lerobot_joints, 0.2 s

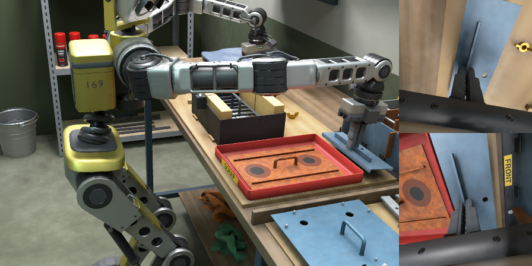R joints 100 36 -107 43 -76 95 -85, 564 -374 65, -12 0 -99, 99 1 -12, 4. L joints 112 35 -118 78 -74 75 -52, 555 225 72, 12 0 -99, -99 -1 -12, 4. Torso joints 334. Base. Camera -150 -1295 601, 27 86 -43, 96 -29 2
{"right_j1.pos": 100.0, "right_j2.pos": 35.9, "right_j3.pos": -107.0, "right_j4.pos": 42.6, "right_j5.pos": -75.8, "right_j6.pos": 95.3, "right_j7.pos": -85.4, "right_grip.pos": 3, "left_j1.pos": 111.6, "left_j2.pos": 35.0, "left_j3.pos": -117.6, "left_j4.pos": 77.5, "left_j5.pos": -73.7, "left_j6.pos": 74.7, "left_j7.pos": -52.1, "left_grip.pos": 3, "t1.pos": 334.2, "forward.pos": 0.0, "left.pos": 0.0, "turn_left.pos": 0.0}

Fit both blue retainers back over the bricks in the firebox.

{"right_j1.pos": 104.6, "right_j2.pos": 34.1, "right_j3.pos": -106.3, "right_j4.pos": 39.2, "right_j5.pos": -75.8, "right_j6.pos": 100.9, "right_j7.pos": -86.8, "right_grip.pos": 0, "left_j1.pos": 117.1, "left_j2.pos": 34.5, "left_j3.pos": -115.8, "left_j4.pos": 76.7, "left_j5.pos": -70.5, "left_j6.pos": 80.8, "left_j7.pos": -52.6, "left_grip.pos": 0, "t1.pos": 335.5, "forward.pos": 0.0, "left.pos": 0.0, "turn_left.pos": 0.0}
